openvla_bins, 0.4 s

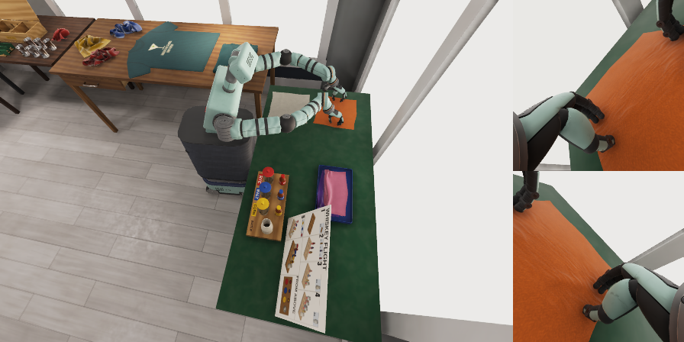R 475 -297 1411, 9 49 87, 96 20 -20, 31, tips 13 20 104, 17 63 105, 4 63 105. L 526 -462 1498, 8 49 87, -96 -20 20, 32, tips 13 -17 104, 18 -60 105, 3 -63 105. Base. Camera 1129, -6 -48 -87

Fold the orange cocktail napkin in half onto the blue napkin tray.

128 128 128 128 128 128 84 128 136 127 129 124 128 128 126 128 128 128 128 128 128 128 95 128 133 130 128 126 129 128 129 129 128 128 128
